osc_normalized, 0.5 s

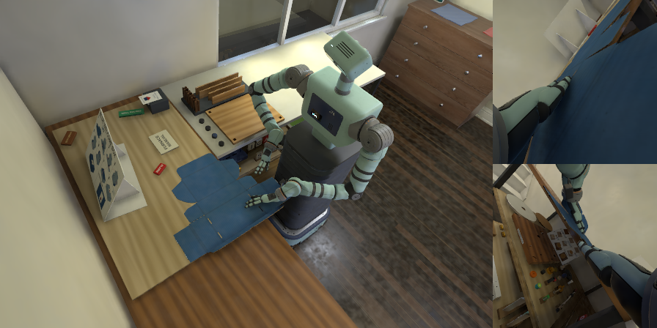R 294 -122 763, 37 8 -92, 82 45 37, 25, tips 47 87 63, 23 120 81, 3 129 86. L 451 66 770, 34 -4 -94, -88 34 -33, 27, tips 47 -88 61, 22 -123 77, 4 -132 81. Base. Camera 1027 532 2050, -42 -45 -79, -80 60 9

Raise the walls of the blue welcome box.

[0.015, 0.004, -0.006, 0.000, 0.000, 0.000, 0.38, 0.000, 0.000, 0.000, 0.000, 0.001, -0.007, 0.000, 0.000, 0.000, 0.000, 0.000, 0.000, 0.000, 0.000, 0.000, 0.71, -0.004, 0.009, 0.013, 0.001, 0.012, 0.020, 0.001, 0.021, 0.022, 0.000, 0.000, 0.000]
